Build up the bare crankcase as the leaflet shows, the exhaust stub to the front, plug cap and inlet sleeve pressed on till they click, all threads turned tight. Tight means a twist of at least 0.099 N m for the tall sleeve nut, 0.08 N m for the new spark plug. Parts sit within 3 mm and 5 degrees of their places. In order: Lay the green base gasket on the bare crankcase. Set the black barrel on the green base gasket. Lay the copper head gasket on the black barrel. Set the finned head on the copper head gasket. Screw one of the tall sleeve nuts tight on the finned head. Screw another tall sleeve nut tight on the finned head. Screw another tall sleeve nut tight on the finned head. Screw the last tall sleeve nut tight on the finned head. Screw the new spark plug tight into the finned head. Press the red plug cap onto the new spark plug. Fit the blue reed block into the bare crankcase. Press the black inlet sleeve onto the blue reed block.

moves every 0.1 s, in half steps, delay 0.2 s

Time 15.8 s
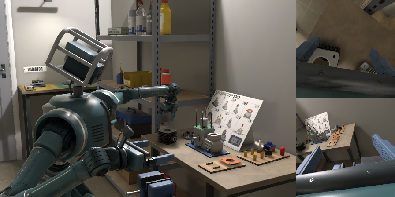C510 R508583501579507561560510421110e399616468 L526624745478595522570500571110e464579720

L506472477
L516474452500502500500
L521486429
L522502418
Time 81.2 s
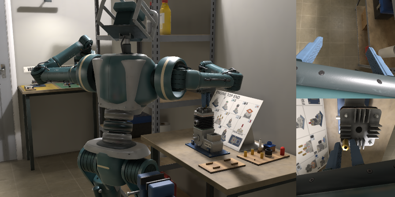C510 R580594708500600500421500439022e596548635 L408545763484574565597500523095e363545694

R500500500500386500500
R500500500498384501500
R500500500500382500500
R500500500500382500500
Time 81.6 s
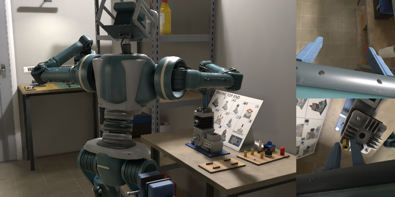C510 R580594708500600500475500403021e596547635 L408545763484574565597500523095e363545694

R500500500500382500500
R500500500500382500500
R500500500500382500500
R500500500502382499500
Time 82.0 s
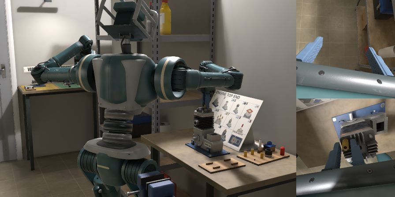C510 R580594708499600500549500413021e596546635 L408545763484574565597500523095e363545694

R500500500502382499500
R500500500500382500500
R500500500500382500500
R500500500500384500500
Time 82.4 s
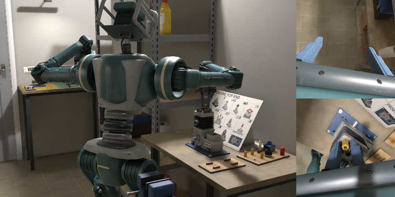C510 R580594708499600500600501492021e596545635 L408545763484574565597500523095e363545694

R500500500499382498500
R500500500499382498500
R500500500500382500500
R500500500500382500500
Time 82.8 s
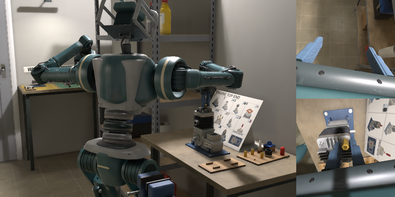C510 R580594708500600500571500571021e596545635 L408545763484574565597500523095e363545694

R500500500500382500500
R500500500500382500500
R500500500500382500500
R500500500500382500500
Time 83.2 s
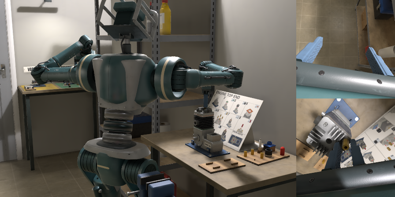C510 R580594708500600500502500600021e596544635 L408545763484574565597500523095e363545694

R500500500500382500500
R500500500500390500487
R500500500500432500500
R500500500500474500500
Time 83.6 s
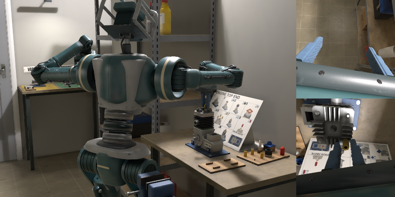C510 R580594708499600500425500566021e597544635 L408545763484574565597500523095e363545694

hold
hold
hold
R500500500500550500500
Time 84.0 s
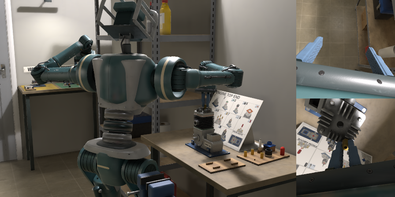C510 R580594708499600500408499540013e597544635 L408545763484574565597500523095e363545694

R500500500500598500500
R500500500500616500500
R500500500500616500500e500498500
R500500500500618500500
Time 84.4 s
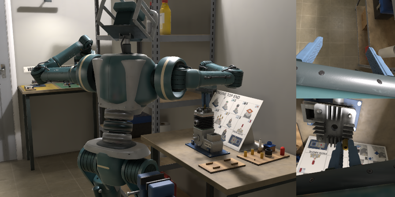C510 R580594708500600500436500577013e596544635 L408545763484574565597500523095e363545694

R500500500500620500500
R500500500500620500500
R500500500500618500500
R500500500501618502500
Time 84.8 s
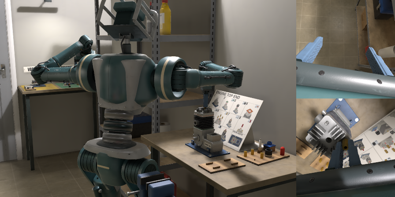C510 R580594708500600500528500596013e596544635 L408545763484574565597500523095e363545694

R500500500501618502500
R500500500500618500500
R500500500500618500500
R500500500500618500500
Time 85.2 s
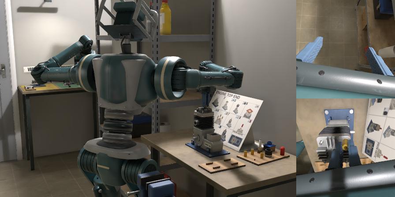C510 R580594708499600500591501541013e596545635 L408545763484574565597500523095e363545694

R500500500500618500500e500498500
R500500500500618500500
R500500500500620500500
R500500500500620500500
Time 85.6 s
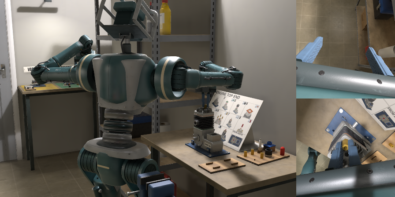C510 R580594708500600500594500467012e596546635 L408545763484574565597500523095e363545694

R500500500500618500500
R500500500500618500500
R500500500500618500500
R500500500501618502500
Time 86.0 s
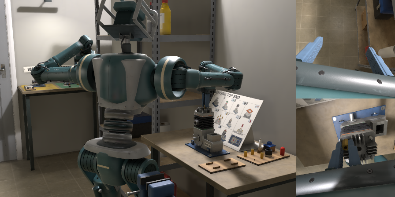C510 R580594708500600500535500406012e596546635 L408545763484574565597500523095e363545694

R500500500501618502500
R500500500500618500500
R500500500500610500510e501496502
R500500500500568500509
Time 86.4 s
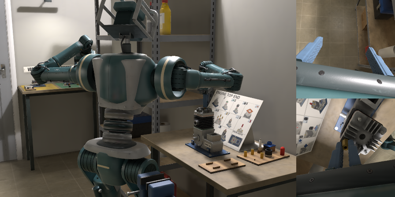C510 R580594708499600500451500413012e596548635 L408545763484574565597500523095e363545694

R500500500500514500500
R500500500500454500500
R500500500500406500500
R500500500500386500500
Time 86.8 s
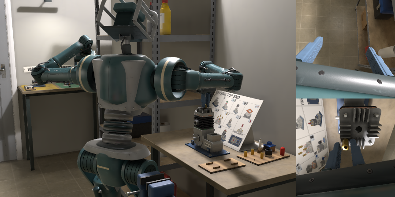C510 R580594708499600500430500429021e596547635 L408545763484574565597500523095e363546694

R500500500500382500500
R500500500500382500500
R500500500500382500500
R500500500500382500500
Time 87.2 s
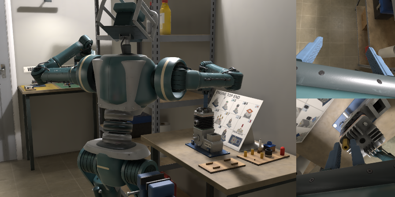C510 R580594708499600500497500400021e596547635 L408545763484574565597500523095e363546694

R500500500502382499500
R500500500502382499500
R500500500500382500500
R500500500499382498500
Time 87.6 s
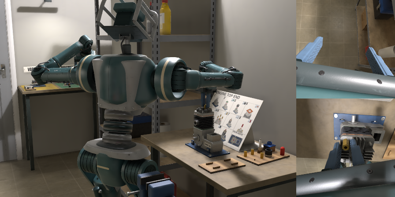C510 R580594708499600500574501433021e596546635 L408545763484574565597500523095e363546694

R500500500499382498500
R500500500500384500500
R500500500500382500500
R500500500500382500500
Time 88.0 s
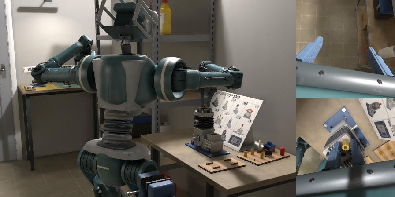C510 R580594708500600500599500513021e596545635 L408545763484574565597500523095e363546694

R500500500500382500500
R500500500500382500500
R500500500500382500500
R500500500500382500500
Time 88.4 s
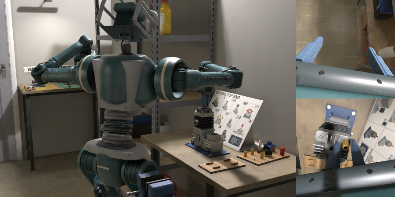C510 R580594708500600500554500584021e596545635 L408545763484574565597500523095e363546694

R500500500500382500500
R500500500500382500500
R500500500500382500500
R500500500500382500500
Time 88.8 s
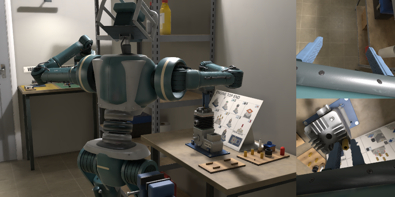C510 R580594708499600500470500596021e596544635 L408545763484574565597500523095e363546694

R500500500500390500487
R500500500500432500500
R500500500500474500500
hold
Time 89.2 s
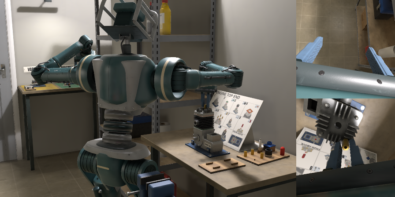C510 R580594708499600500409499542014e597544635 L408545763484574565597500523095e363546694

hold
hold
R500500500500546500496e500496500
R500502500500590500500
R500502500500608500500
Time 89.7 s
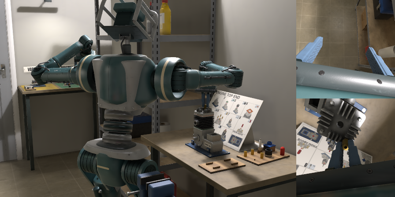C510 R580594708499600500408499540013e597544635 L408545763484574565597500523095e363546694

R500502500500608500500
R500502500500608500500
R500502500500610500500
R500502500500610500500
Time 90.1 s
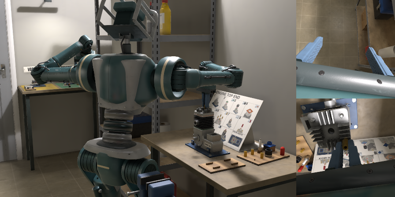C510 R580594708500600500458500591013e596544635 L408545763484574565597500523095e363545694

R500502500500608500500
R500502500501608502500
R500502500501610502500e501500497
R500502500500610500500
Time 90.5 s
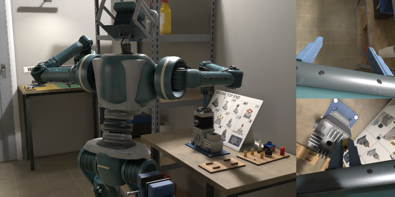C510 R580594708500600500545500589013e596545635 L408545763484574565597500523095e363545694

R500502500500610500500
R500502500500608500500
R500502500500604500500
R500502500500580500500
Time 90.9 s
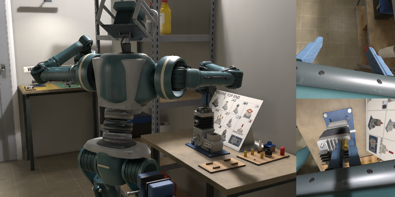C510 R580594708500600500592500538013e596545635 L408545763484574565597500523095e362545694

R500502500500552500500
R500502500500538500500
R500502500500536500500
R500502500500536500500
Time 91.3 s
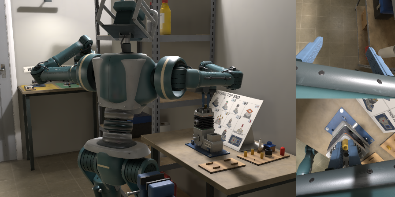C510 R580594708500600500598500480013e596546635 L408545763484574565597500523095e362545694

R500502500500540500500
R500502500501566502500
R500502500501588502500
R500502500500576500500e501494502
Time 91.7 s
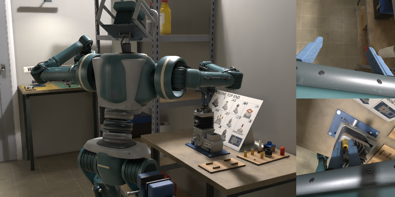C510 R580594708500600500589500454013e596546635 L408545763484574565597500523095e362545694

R500502500500552500500
R500500500500476500500e499508498
hold
hold
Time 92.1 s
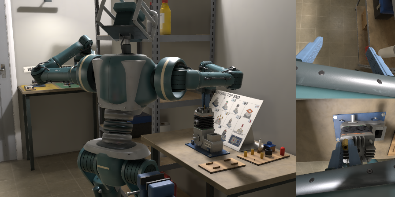C510 R580594708500600500554500416013e596546635 L407545763484574565597500523095e363546694

hold
hold
R500500500500508500500
R500500500500514500500
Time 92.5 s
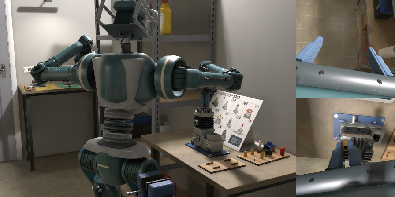C510 R580594708500600500568500427013e596547635 L408545763484574565597500523095e362545694

R500500500500512500500
hold
hold
R500500500500502500512
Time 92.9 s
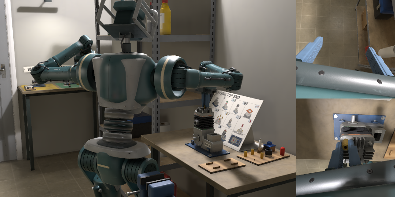C510 R580594708500600500564500423013e596547635 L408545763484574565597500523095e362545694

hold
hold
hold
R502498499
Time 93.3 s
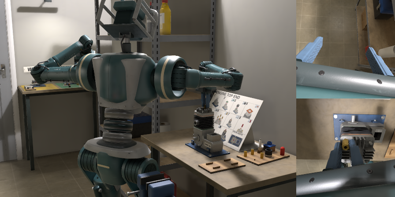C510 R580594708500600500563500422023e596547635 L408545763484574565597500523095e362545694

R506482495
R515466486
R539470461500502500500
R564484435500504500508
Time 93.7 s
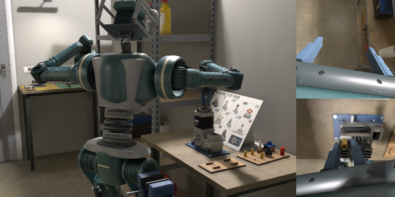C510 R581592708500600500563500422025e596546635 L408545763484574565597500523095e362545694

R581498420
R585506418501504502500
R583514419500504500500
R582518417498504501500
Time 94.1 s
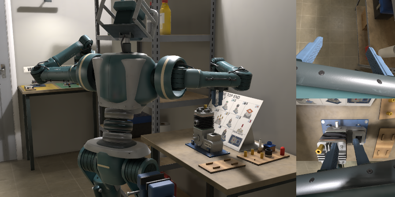C510 R595589694500600501561501421033e602545622 L408545763484574565597500523095e362545694

R583524419498506501500
R581532420500506500500
R579542421499504498500
R577548425500504500500
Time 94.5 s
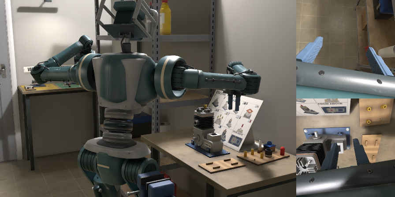C510 R613593677499600500558501419033e606546604 L408545763484574565597500523095e362545694

R571560432500504500500
R568570435500504500500
R559584442499504498500
R549592454499506498500
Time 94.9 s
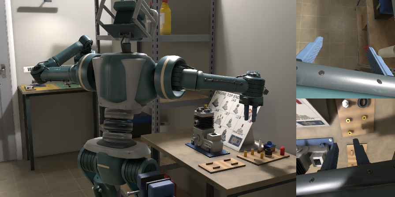C510 R629605661499600500556501417033e605548590 L408545763484574565597500523095e362545694

R535598467
R523594478500504500500e497522508
R512574488e498518510
R506548495e499510507
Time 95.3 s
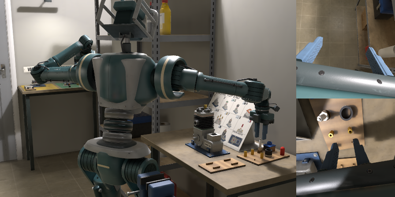C510 R638625652499600500553500415033e604552587 L408545763484574565597500523095e362545694

R502524499
hold
hold
hold
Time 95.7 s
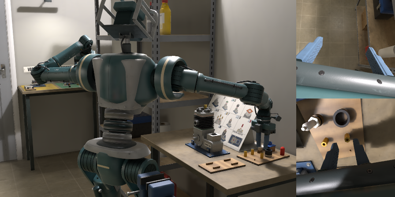C510 R640634650499600500552500415033e604555589 L408545763484574565597500523095e362545694

R500518496500502500500
R501534493500504500491
R500540496
R501536497501502497500
R500522500
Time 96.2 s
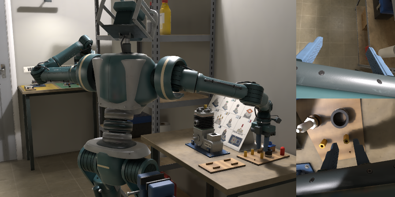C510 R640638649499600500550500414026e604557590 L408545763484574565597500523095e362545694

R499508498500500500500
R500500500
R500500500500500500485
hold
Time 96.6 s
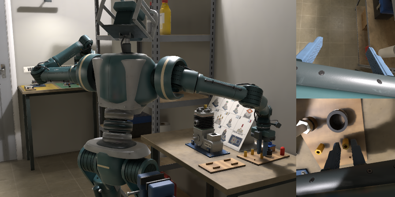C510 R640642649500600500550500414024e604558590 L408545763484574565597500523095e362545694

hold
hold
hold
hold
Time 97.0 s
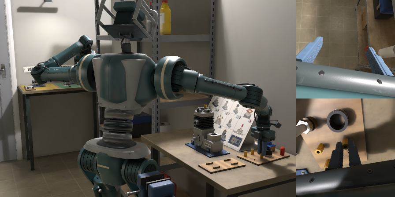C510 R640642649500600500550500414013e604558590 L408545763484574565597500523095e362545694

R500478500500492500500
R498454501500480500500
R493434504500452500500
R488426508498422501500
R481420511498404501500
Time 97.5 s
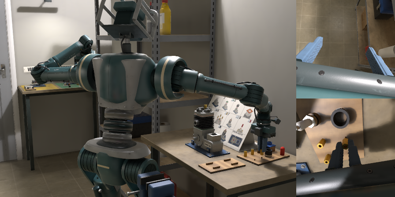C510 R639636649500600500560500420012e604556588 L408545763484574565597500523095e363545694

R474416515500396500500
R465418519500394500500
R457424526498394501500
R449432532498394501500
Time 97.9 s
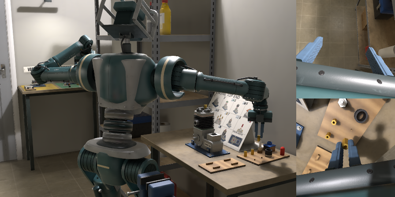C510 R635618652500600501598500478012e604550585 L408545763484574565597500523095e362545694

R444438536500394500500
R439444539500392500500e504484518
R435448541498392501500
R432456542498394501500
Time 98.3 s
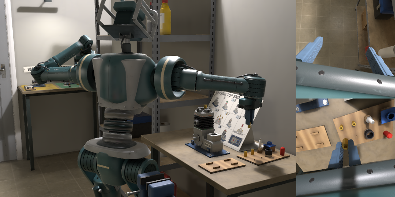C510 R624604659500600500584500554012e605547585 L408545763484574565597500523095e363545694

R428462544500394500500
R426466545500394500500
R426470545498394501500
R425474548498394501500
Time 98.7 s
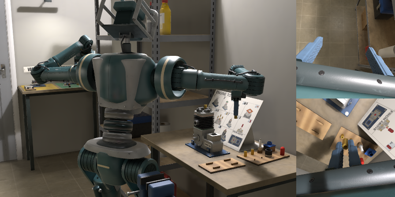C510 R609595668500600500521500598012e606545592 L408545763484574565597500523095e362545694

R424478549501394502500e500490554
R424484549501394502500
R424486549500394500500
R425492546500398500500
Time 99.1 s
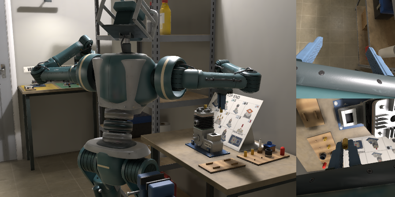C510 R592589678500600500445500583012e606544603 L408545763484574565597500523095e362545694

R430496543500406500500
R445502534500424500500
R462506523500446500500
R481506511500472500500
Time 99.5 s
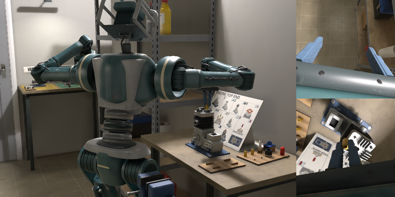C510 R576588688500600500403500525012e604544617 L408545763484574565597500523095e363545694

hold
hold
R500500500501500502500
hold
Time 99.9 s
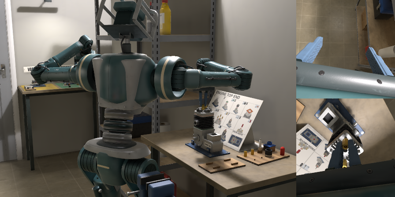C510 R573589690500600500400500508012e602544621 L408545763484574565597500523095e363545694

R500500500500500500500
hold
R501504502
R501508502
R500512500
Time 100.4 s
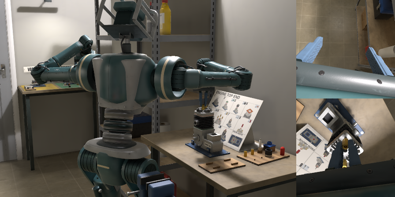C510 R573589690500600500400500507012e602544621 L408545763484574565597500523095e363545694

R500512500
R500510500
R500510500
R500512500
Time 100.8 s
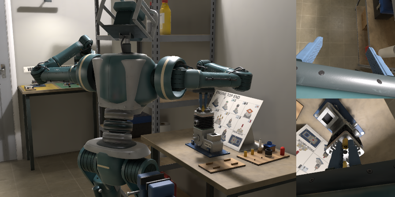C510 R573591690500600500400500507012e602545621 L408545763484574565597500523095e363545694

R500512500
R500500500
hold
hold
